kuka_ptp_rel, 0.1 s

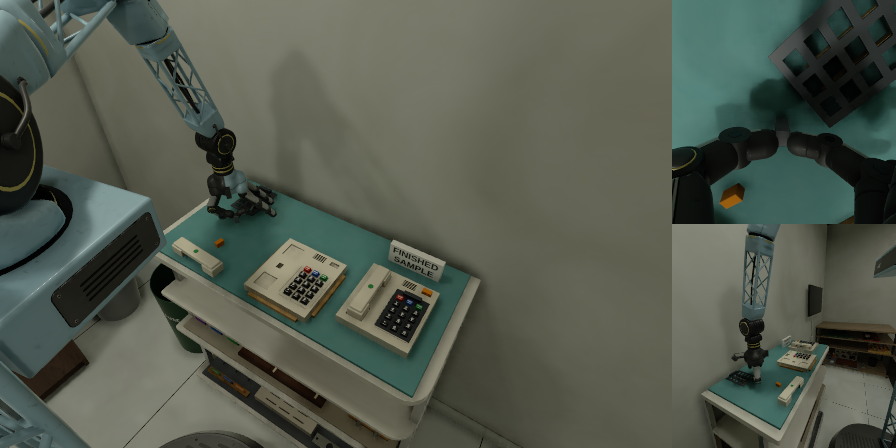R joints -28 80 -14 88 43 16 38, 692 174 40, 4 -5 -100, 58 -81 6, 7, tips 0 -17 158, 30 114 165, 0 13 160, -30 114 166. Torso joints 905. Base. Camera -98 -452 896, 69 25 -68, 37 -93 3

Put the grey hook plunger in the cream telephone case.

PTP_REL {A1 0.59, A2 -0.50, A3 0.39, A4 1.09, A5 0.32, A6 -0.69, A7 -0.05}
GRIP(0.0)
